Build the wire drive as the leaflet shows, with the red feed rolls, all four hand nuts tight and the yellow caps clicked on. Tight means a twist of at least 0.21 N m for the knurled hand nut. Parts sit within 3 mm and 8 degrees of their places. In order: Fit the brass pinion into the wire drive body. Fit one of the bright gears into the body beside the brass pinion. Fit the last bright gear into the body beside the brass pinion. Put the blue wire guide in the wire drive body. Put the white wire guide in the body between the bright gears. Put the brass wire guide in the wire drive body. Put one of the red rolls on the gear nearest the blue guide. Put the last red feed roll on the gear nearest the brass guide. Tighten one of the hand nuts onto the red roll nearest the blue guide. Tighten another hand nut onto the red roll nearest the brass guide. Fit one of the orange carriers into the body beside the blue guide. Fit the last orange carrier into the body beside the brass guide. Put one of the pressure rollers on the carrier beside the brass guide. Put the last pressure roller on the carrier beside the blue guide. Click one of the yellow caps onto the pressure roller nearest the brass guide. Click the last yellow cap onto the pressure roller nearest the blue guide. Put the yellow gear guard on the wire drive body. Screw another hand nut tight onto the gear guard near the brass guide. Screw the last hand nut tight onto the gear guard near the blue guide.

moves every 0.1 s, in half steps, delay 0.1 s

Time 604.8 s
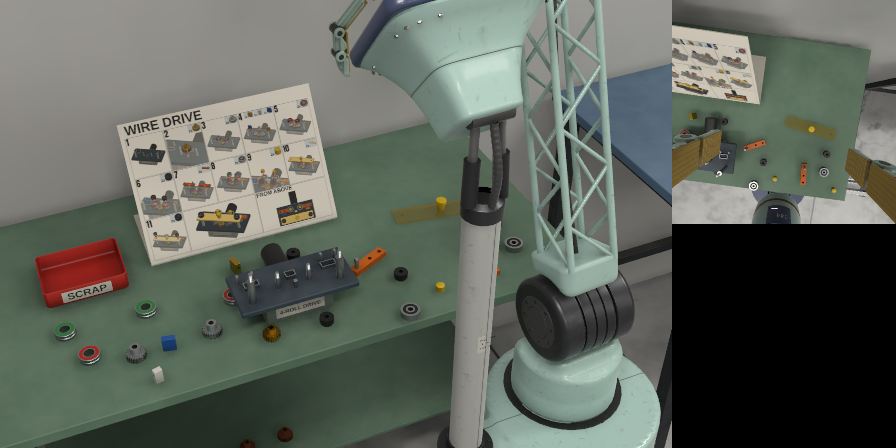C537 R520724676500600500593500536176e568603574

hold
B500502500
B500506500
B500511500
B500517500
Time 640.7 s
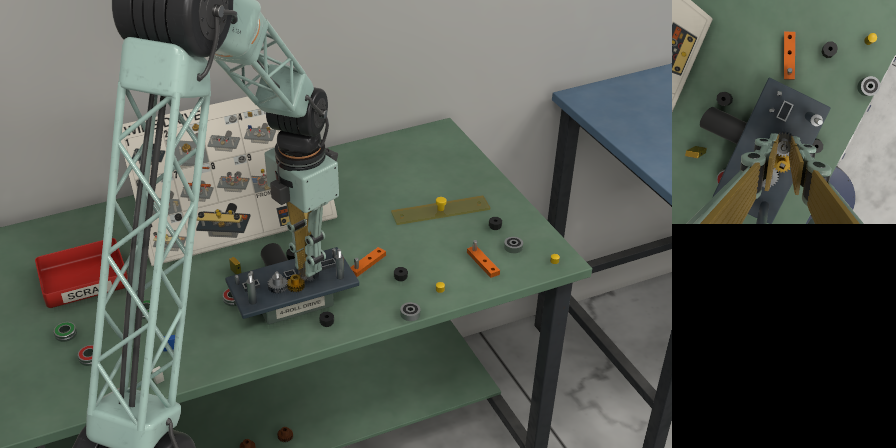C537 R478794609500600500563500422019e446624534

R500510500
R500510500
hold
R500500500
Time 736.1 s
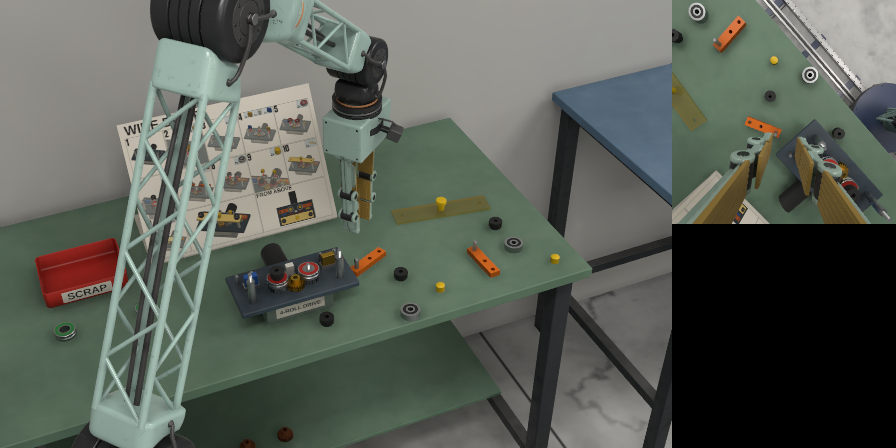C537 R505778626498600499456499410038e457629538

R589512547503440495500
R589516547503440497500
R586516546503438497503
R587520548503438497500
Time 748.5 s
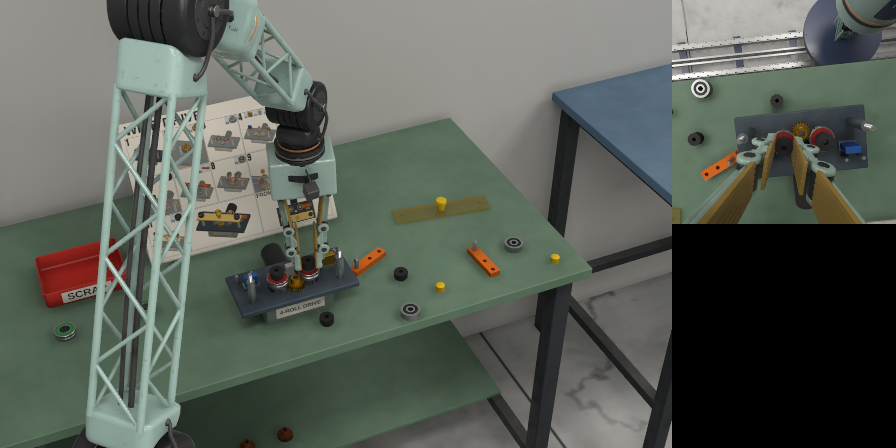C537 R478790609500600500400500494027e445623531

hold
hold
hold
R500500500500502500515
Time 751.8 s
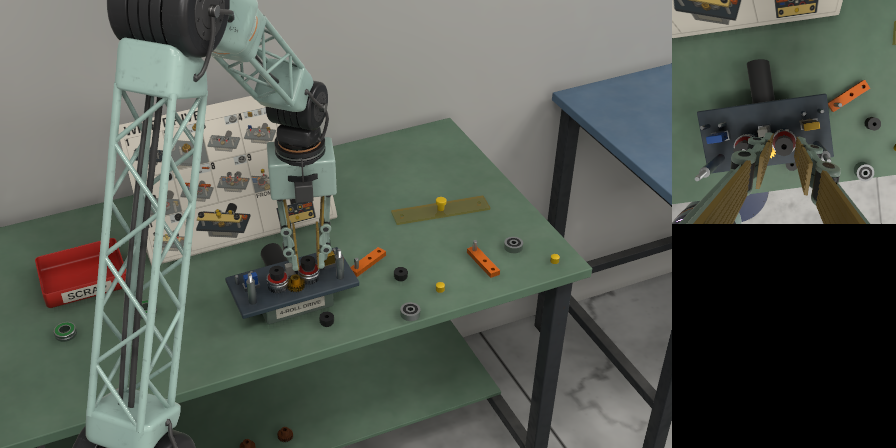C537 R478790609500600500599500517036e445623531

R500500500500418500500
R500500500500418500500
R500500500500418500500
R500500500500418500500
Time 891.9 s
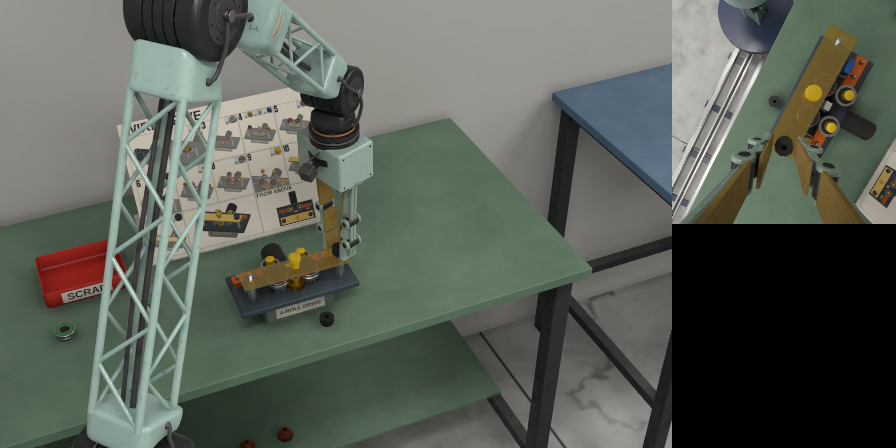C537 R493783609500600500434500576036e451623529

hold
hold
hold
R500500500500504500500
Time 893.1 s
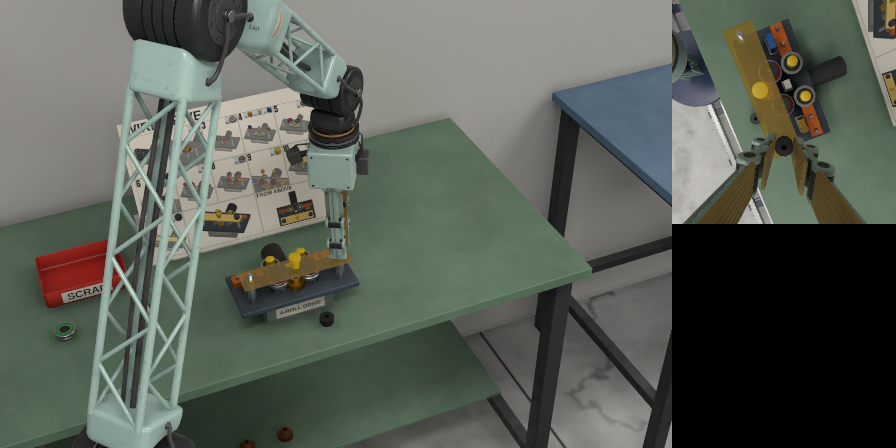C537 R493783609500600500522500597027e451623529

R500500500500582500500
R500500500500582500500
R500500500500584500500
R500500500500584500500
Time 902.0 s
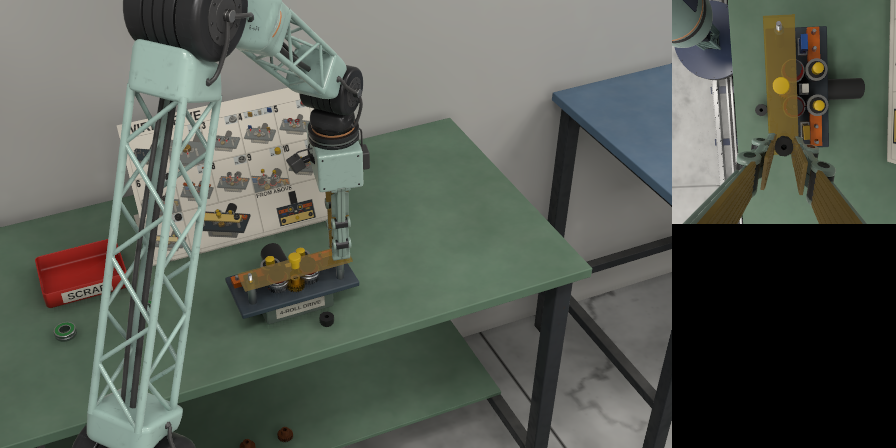C537 R493783609500600500489500599027e451623529

R500500500500580500500
R500500500500580500500
R500500500500580500500
R500500500500580500500
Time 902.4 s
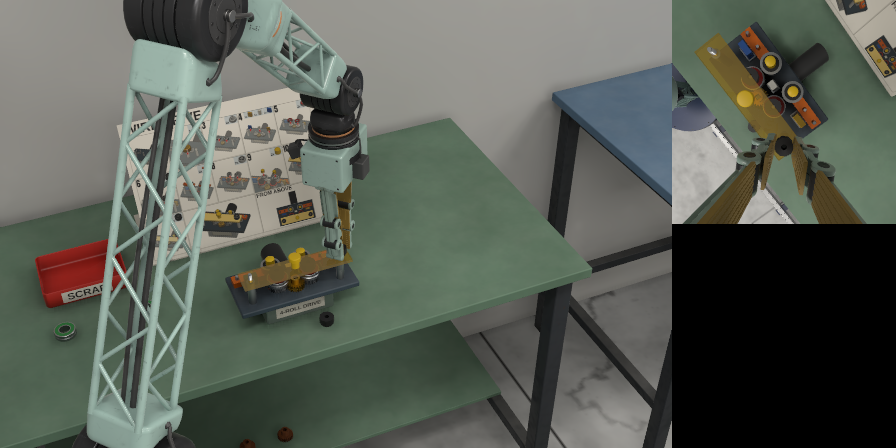C537 R493783609500600500547500588027e451623529

R500500500500580500500
R500500500500580500500
R500500500500580500500
R500500500500580500500
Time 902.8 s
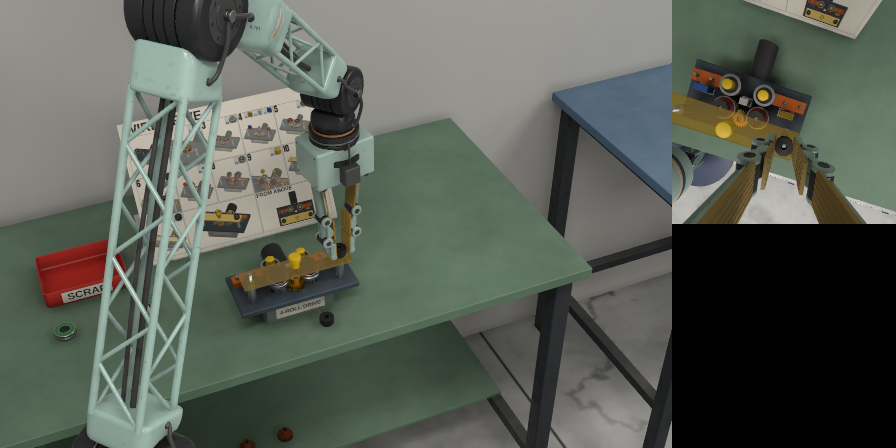C537 R493783609500600500589500545027e451623529

R500500500500580500500
R500500500500580500500
R500500500500580500500
R500500500500580500500
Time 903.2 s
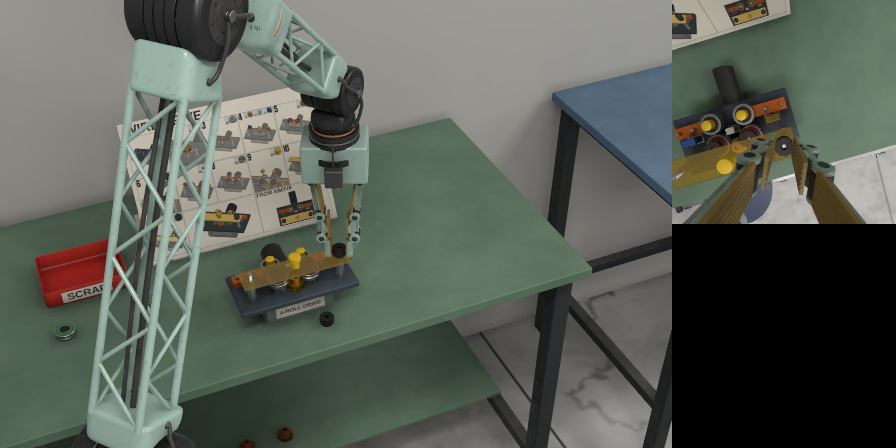C537 R493783609500600500599500486027e451623529

R500500500500580500500
R500500500500582500500
R500500500500580500500
R500500500500580500500
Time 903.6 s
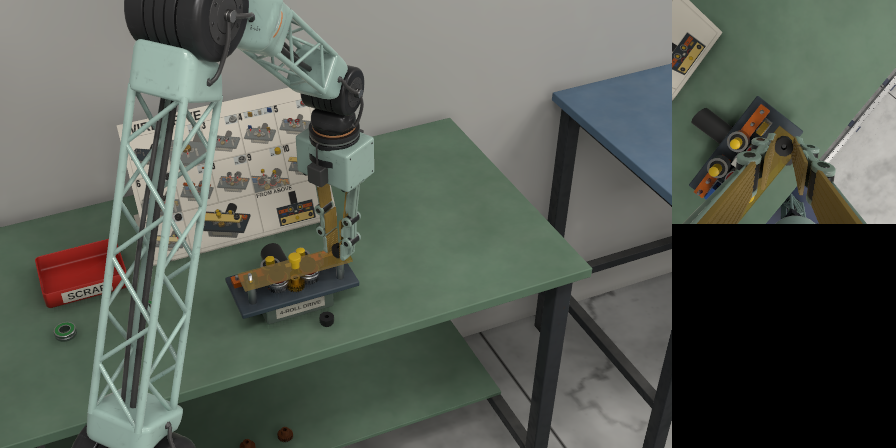C537 R493783609500600500573500432027e451623529

R500500500499580498500
R500500500499580498500
R500500500500580500500
R500500500500580500500
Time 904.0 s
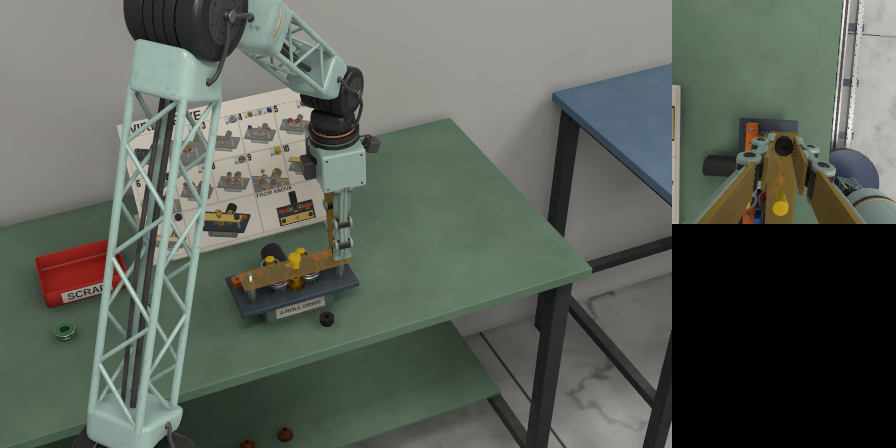C537 R493783609500600500521500402027e451623529

R500500500500580500500
R500500500500580500500
R500500500500580500500
R500500500500580500500
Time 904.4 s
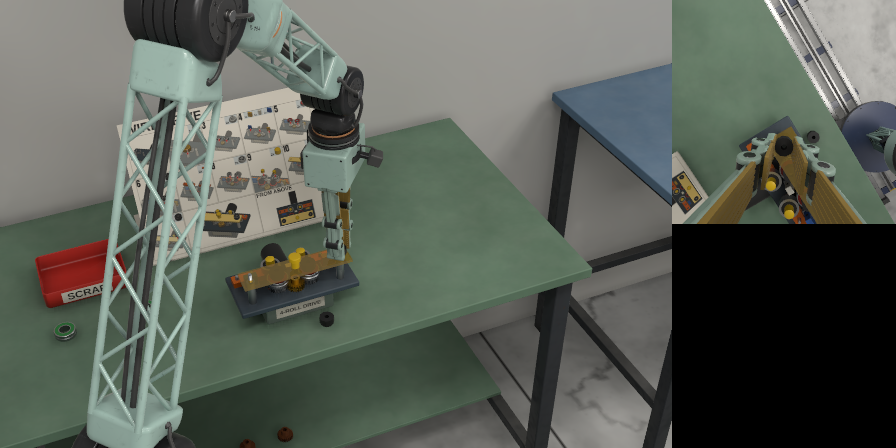C537 R493783609500600500462500408027e451623529

R500500500500580500500
R500500500500580500500
R500500500500580500500
R500500500500580500500
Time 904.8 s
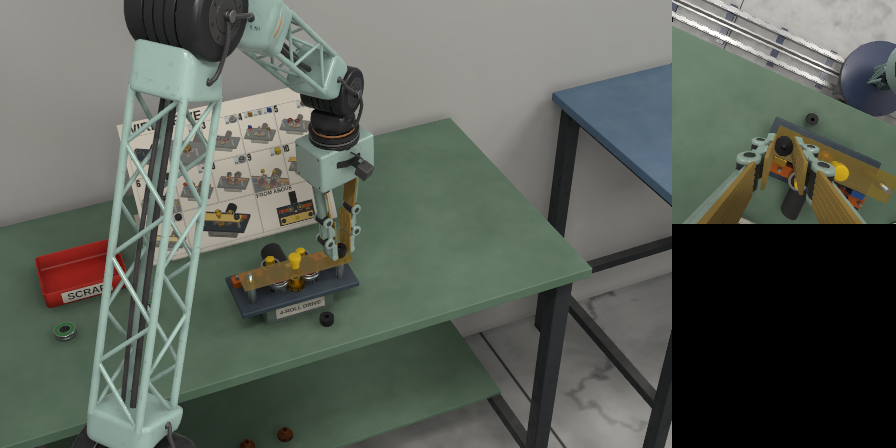C537 R493783609500600500416500446027e451623529

R500500500500580500500
R500500500500580500500
R500500500500556500500
R500500500500524500500
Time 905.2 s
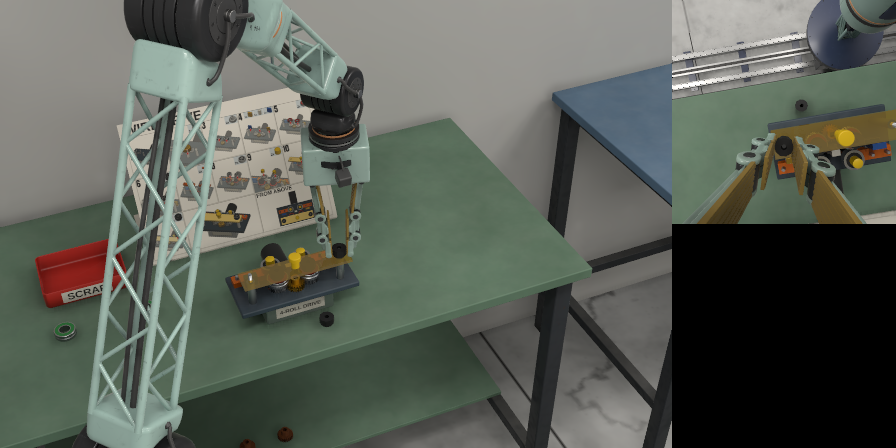C537 R493784609500600500400500499027e451623529

R500500500500508500500
hold
R500500500500504500515
R500500500500504500508
hold
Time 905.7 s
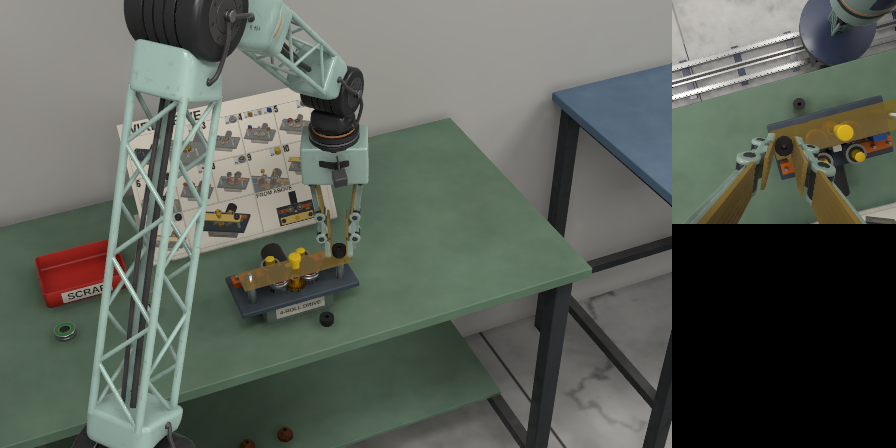C537 R493784609500600500400500503027e451623529

hold
hold
hold
R501480496
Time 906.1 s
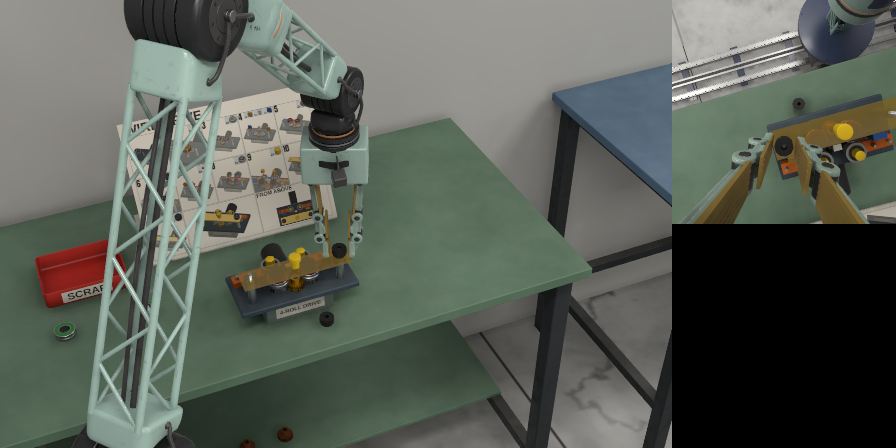C537 R493784609500600500400500505035e451623529

R500462487500496500504
R503456457500492500500
R504474429500490500507
R498512416500488500500
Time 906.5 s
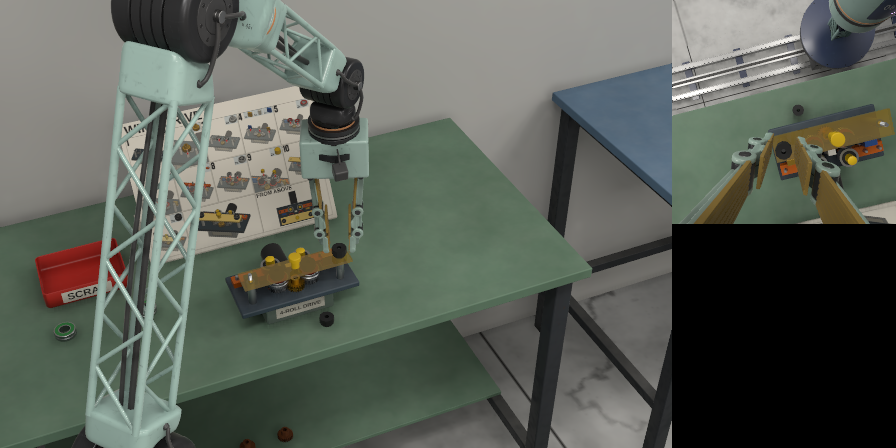C537 R494777603500600500400500501039e449620523

R489550426498486501500
R482580451496486499500
R476590472497488499500
R473586494498488501500
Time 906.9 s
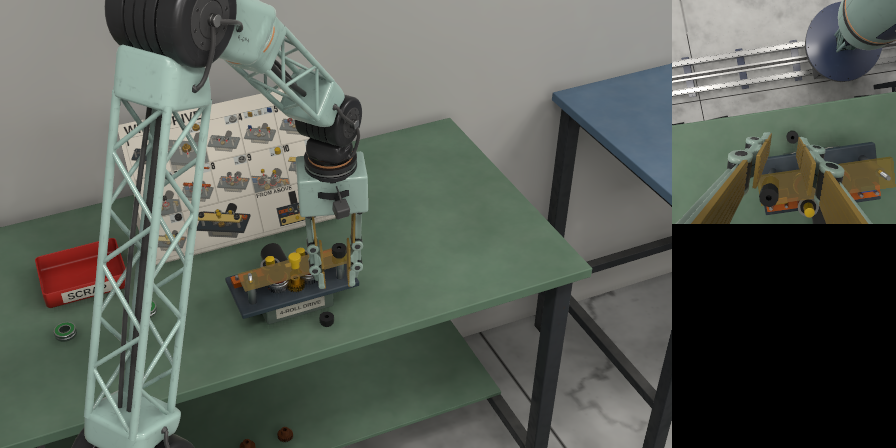C537 R491788590500600501400500491042e449618518

R474570504498490501505
R482550508
R491532505500498500500
R498516501502500499497
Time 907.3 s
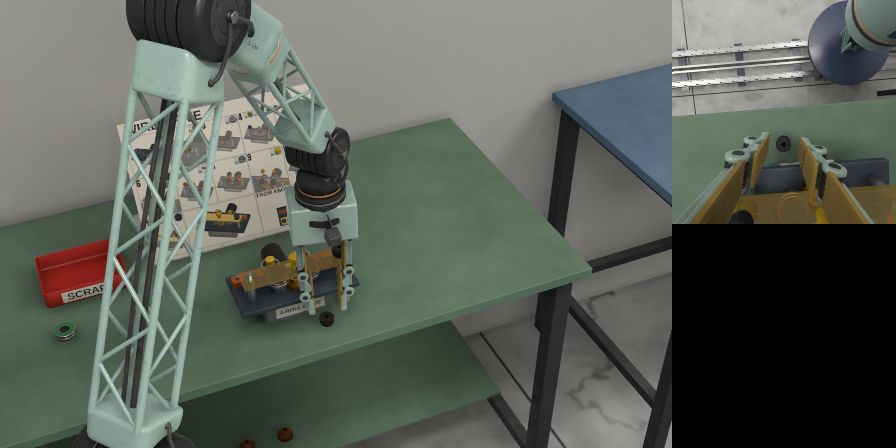C537 R486802590500600499401500485047e452623528

hold
hold
hold
hold
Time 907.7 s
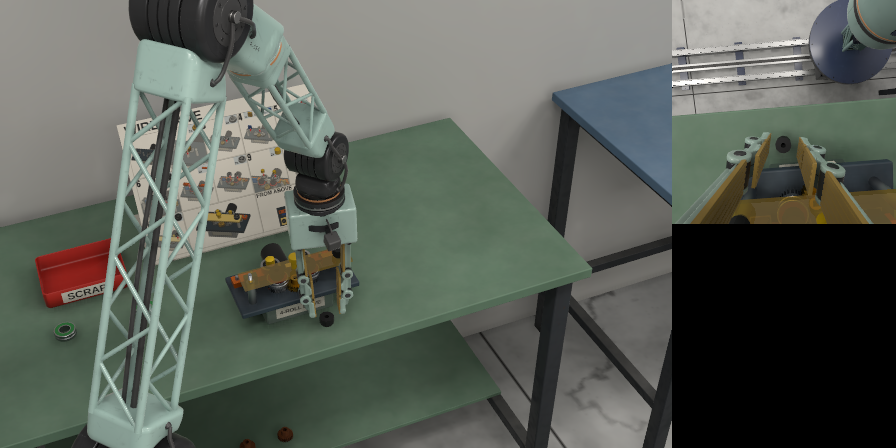C537 R486804591501600500401501485044e453624530

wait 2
R500520500500498500494
R501540502
R501546502
R500534500
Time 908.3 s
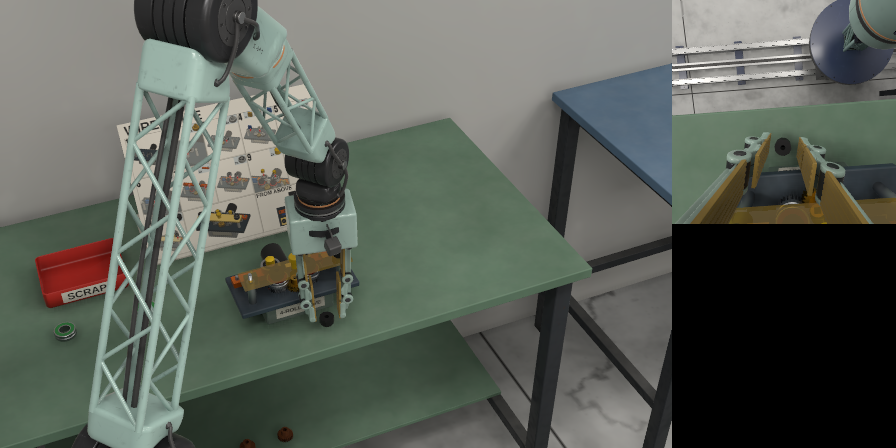C537 R486808591500600500401500485042e454625533

R500518500500500500500
hold
R500500500
hold
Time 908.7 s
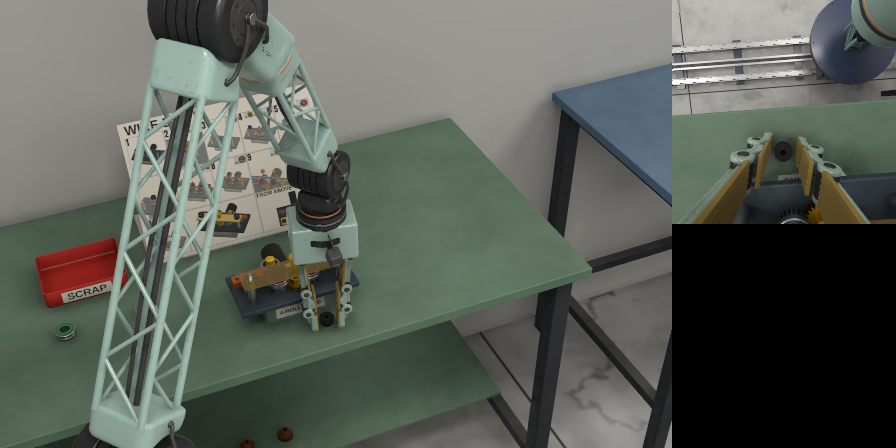C537 R486813591500600500401500485038e456628537

hold
hold
R500500500500500500462
hold
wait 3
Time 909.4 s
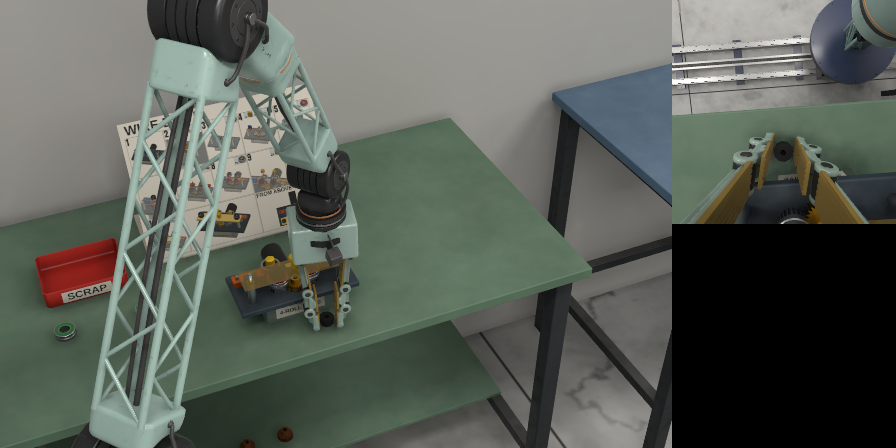C537 R486813591500600500401500485027e456628537

hold
hold
hold
R506484498500490500500
R510468499500478500500
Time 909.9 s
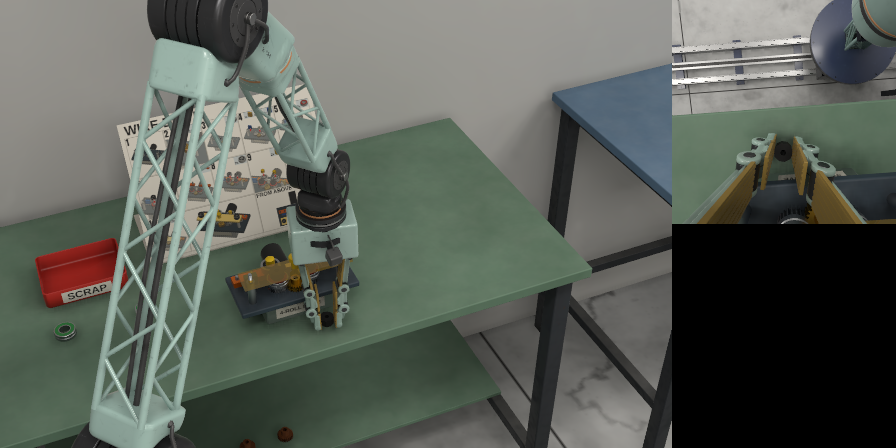C537 R486813591500600500401500485027e456628537

R516456497500464500500
R518456498500450500500
R516454497498442501500
R514454498498440501500
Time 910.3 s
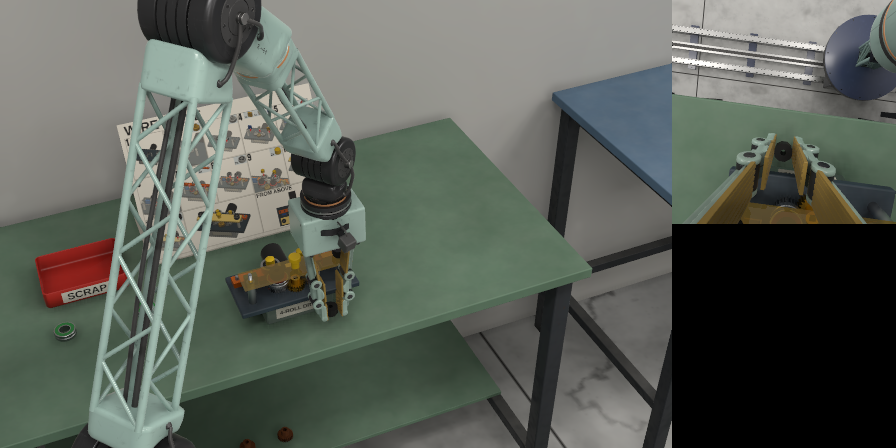C537 R490804590500600500409500459027e455624530

R512452498500440500500
R508450498500440500500
R502450499500440500500
R498450501497440499500
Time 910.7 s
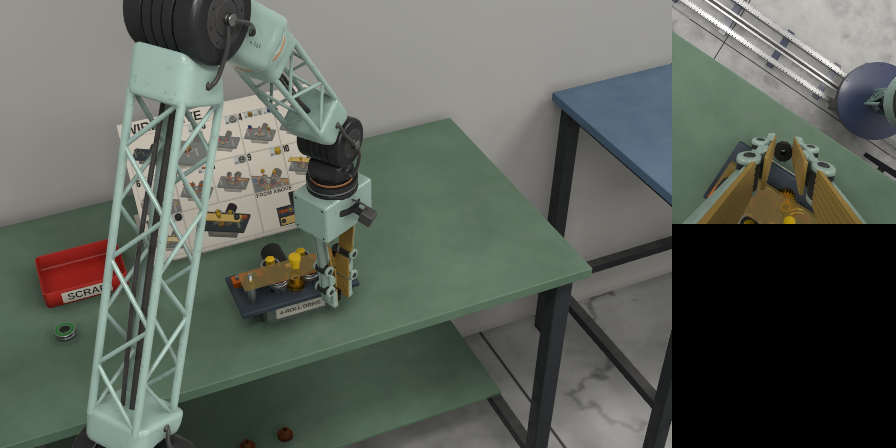C537 R492794590500600501436500423027e452621522

R490452503497440499500
R482454502498440501500
R476458504498440501500
R470460505499440503500
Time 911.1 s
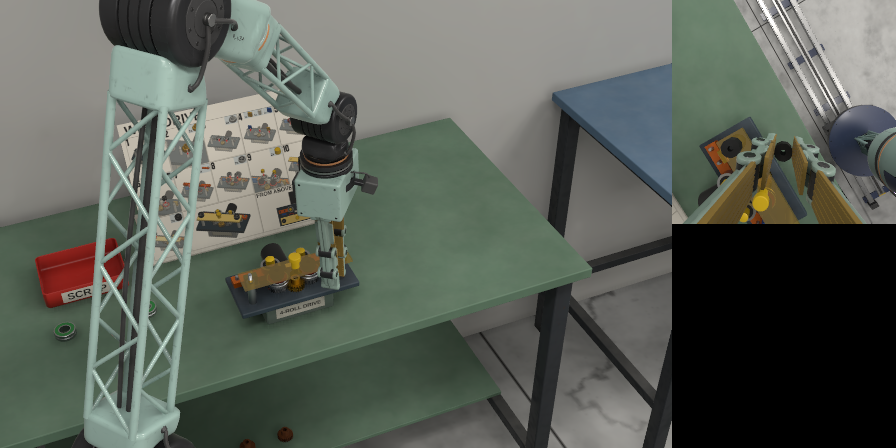C537 R490783590501600500477500403027e446617516

R464466505499440503500
R459472505501440502500
R456478506501440502500
R454482507499440503500
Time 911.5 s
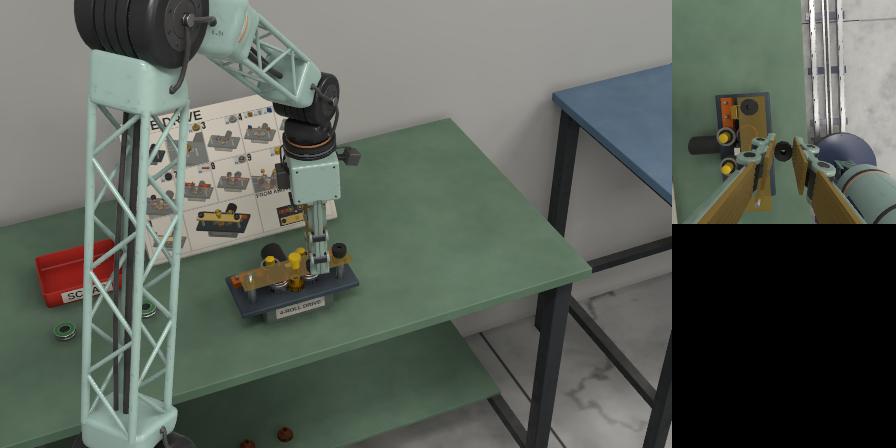C537 R482775591501600500523500403027e441615511

R452488507499440503500
R452492507499442503500
R450494508501440502500
R450496508501440504500
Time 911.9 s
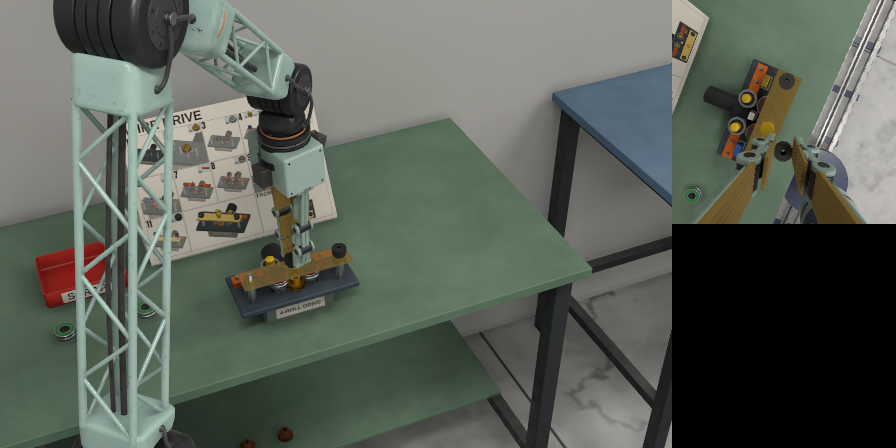C537 R472773592501600499563499422027e436614508

R449500506501442504500
R450504508499442504500
R452508507499440503500
R454512507501440502500
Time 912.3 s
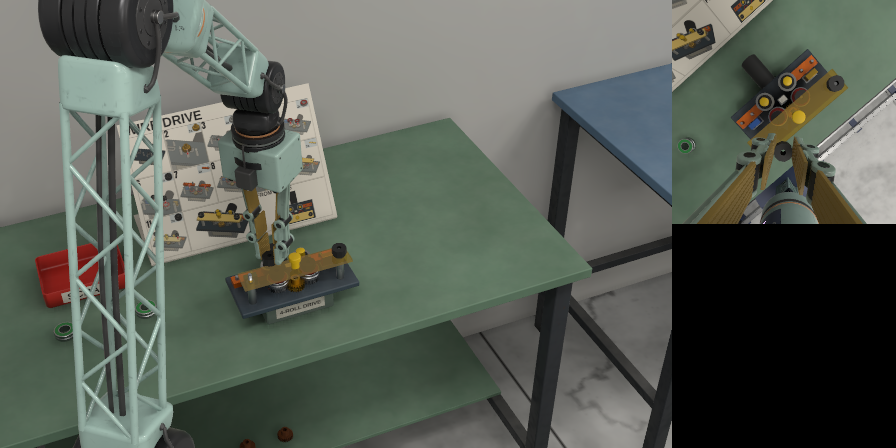C537 R461772594501600500591499458027e432613507

R459516505501448502500
R468518504501458504500
R480522504501474504500
R490520501501488502500
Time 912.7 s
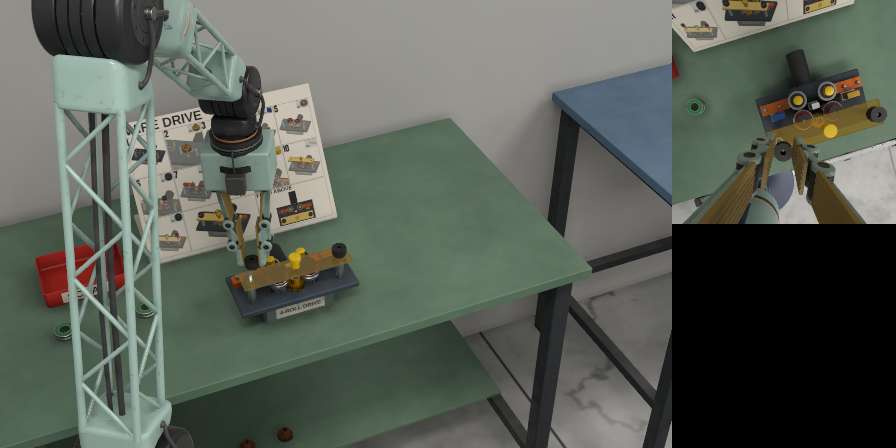C537 R452776595501600500600499497027e430614509

R496514499
R499506498
hold
hold
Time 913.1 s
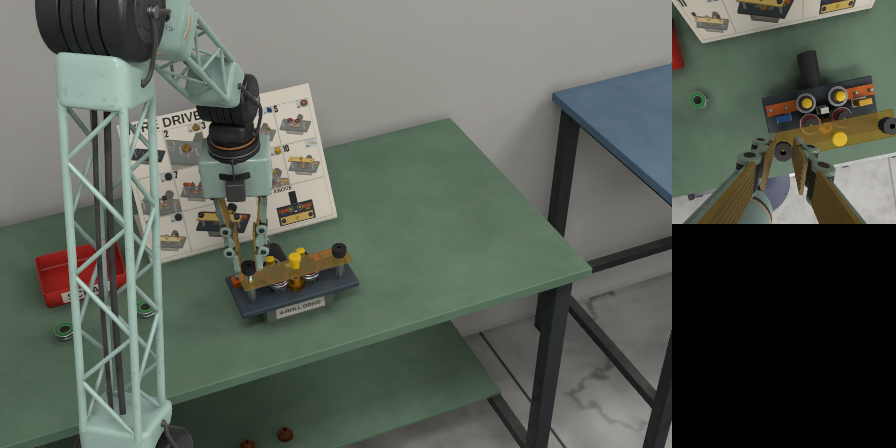C537 R451779595500600500600500502027e430614511

hold
R501502502
R501504502
R500508500
R500510500
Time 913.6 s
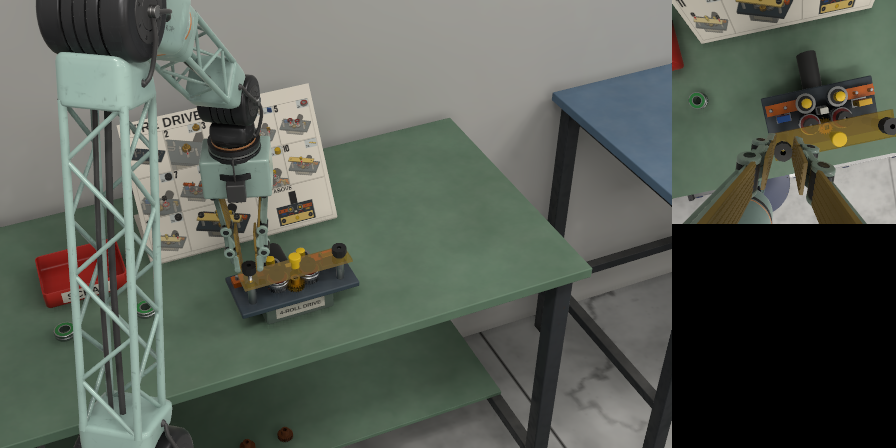C537 R451779596500600500600500502027e430614512

R500512500
R500512500
R500508500
R500504500
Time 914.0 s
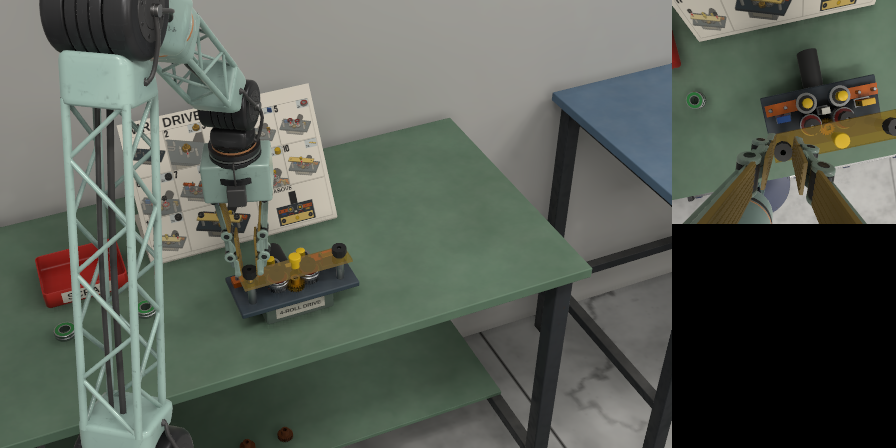C537 R451782595500600500600500502027e430615514

R500500500
hold
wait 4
R501500502500500500515
R501500502500500500509
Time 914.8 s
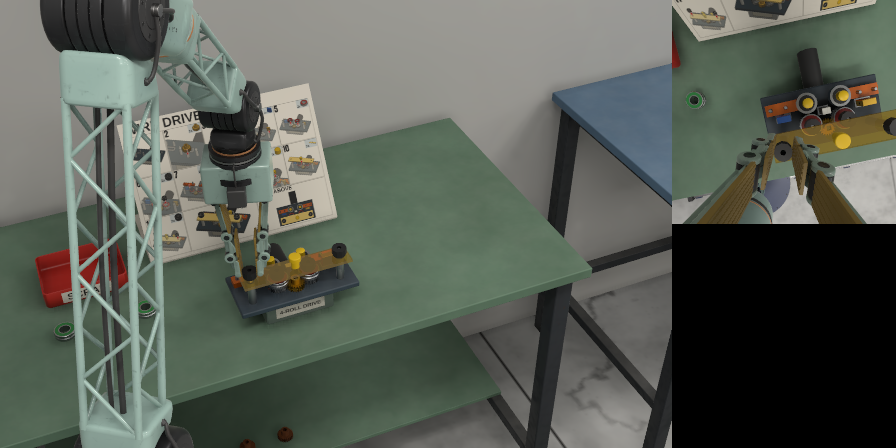C537 R451782595500600500600500502027e430615514

hold
hold
R499500498
R500500494
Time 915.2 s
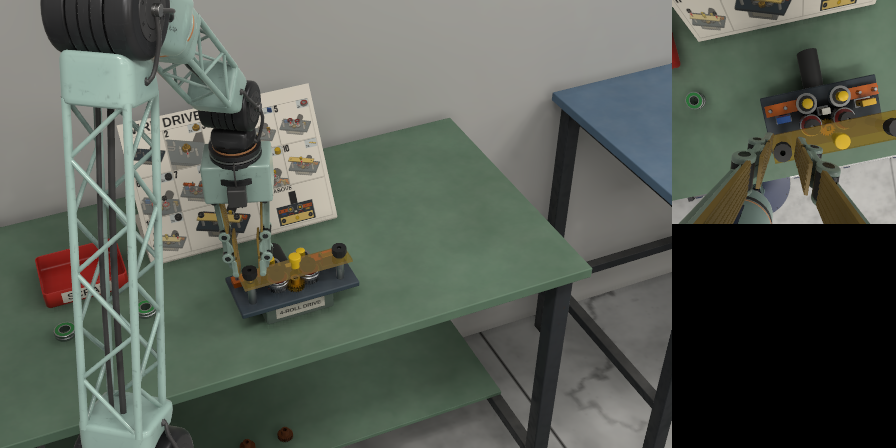C537 R451782596500600500600500502036e431615514

R499500490
R499500490
R499500492
hold
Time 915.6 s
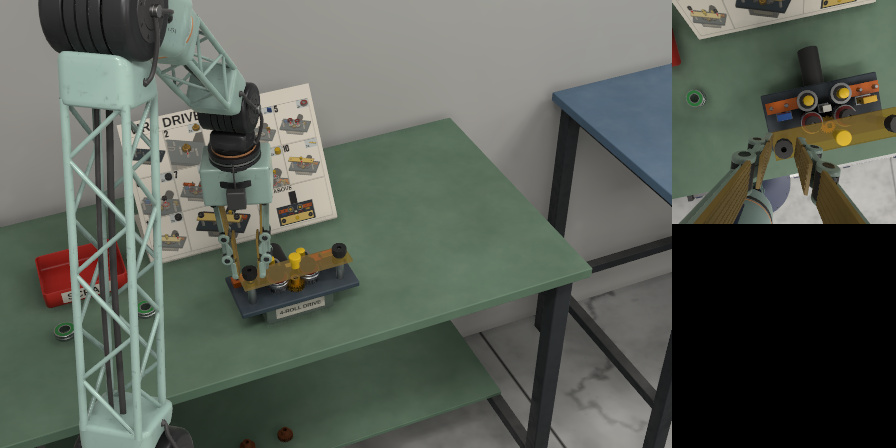C537 R451782594500600500600500502036e430614512

hold
hold
R500500500500500500464
hold
hold
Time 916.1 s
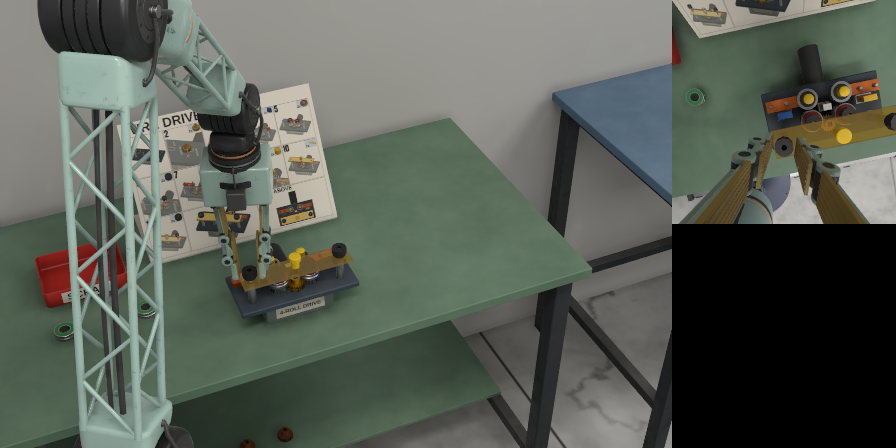C537 R451782594500600500600500502035e430614512

hold
hold
hold
R500500500500514500500
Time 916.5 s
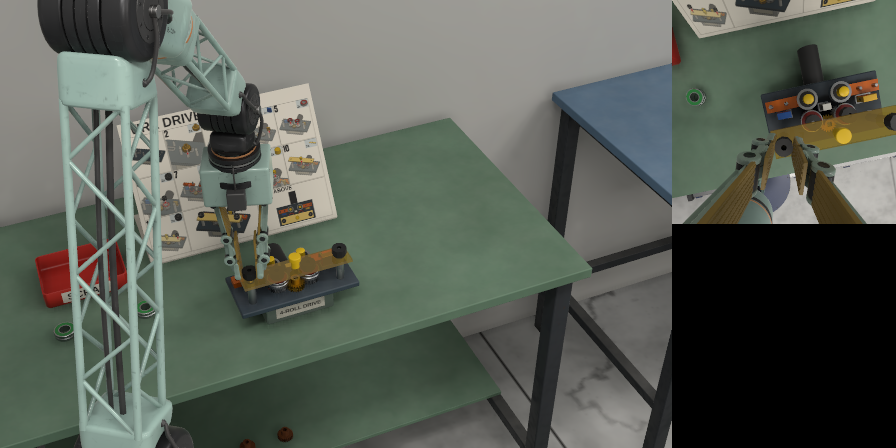C537 R451782594500600500600500502027e430614512

R500500500500544500500
R500500500500568500500
R499500498500576500500
R499500498500576500500
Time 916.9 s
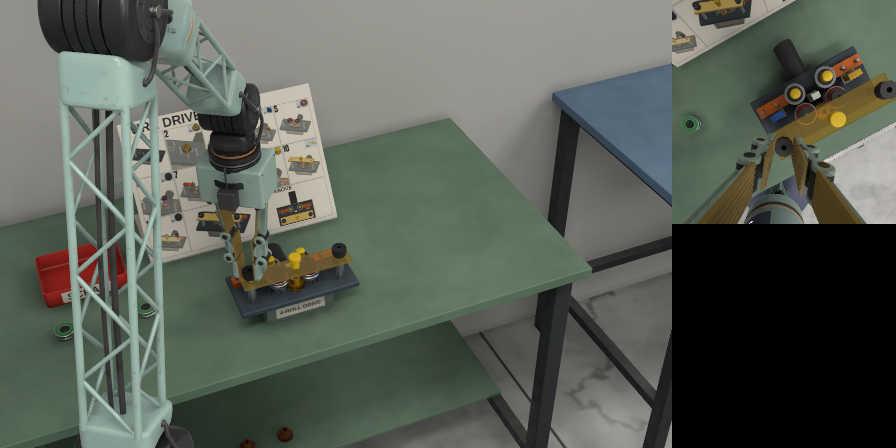C537 R451782593500600500594500466027e430614512

R499500498500576500500
R499500498500576500500
R498500501500576500500
R498500501500574500500
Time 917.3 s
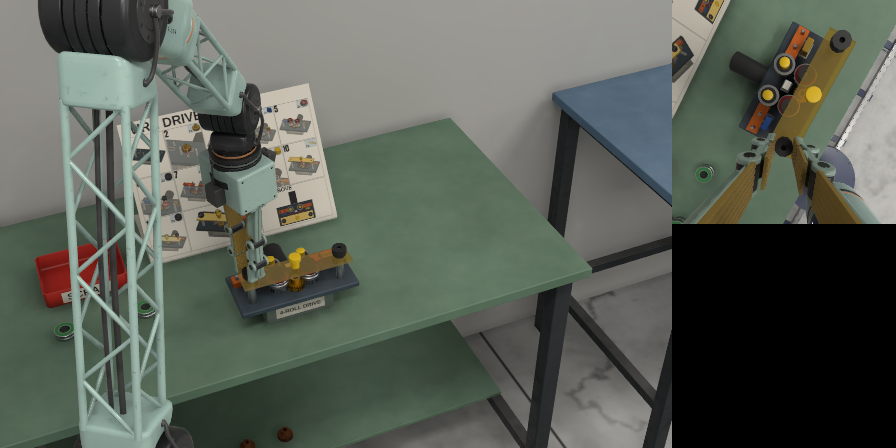C537 R451782593500600500560500420027e430614512

R498500501500574500500
R498500501500576500500
R498500501500576500500
R498500501500576500500
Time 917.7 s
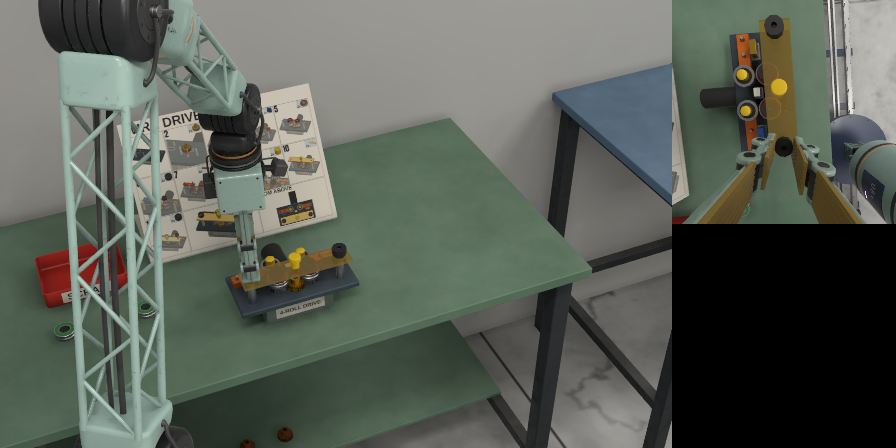C537 R452782593500600500508500400027e430614512

R498500501500576500500
R498500501500576500500
R498500501500576500500
R499500503500574500500
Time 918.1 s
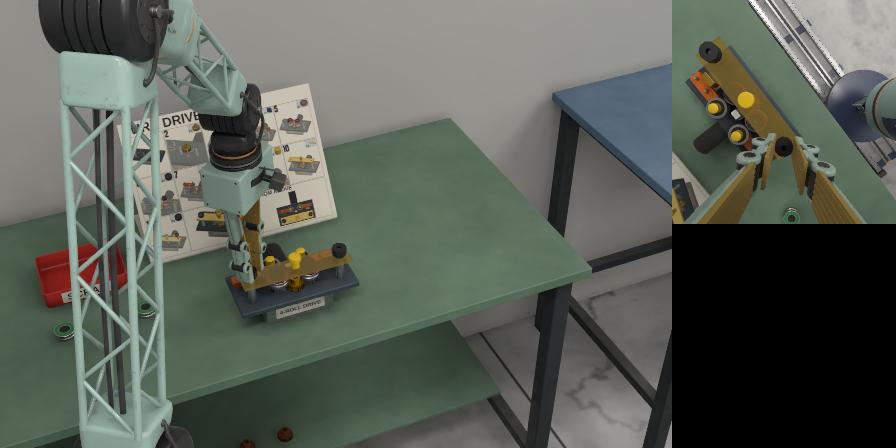C537 R451782593500600500452500412027e430614512

R499500503500574500500
R499500503500576500500
R499500503502576499500
R499500503502576499500
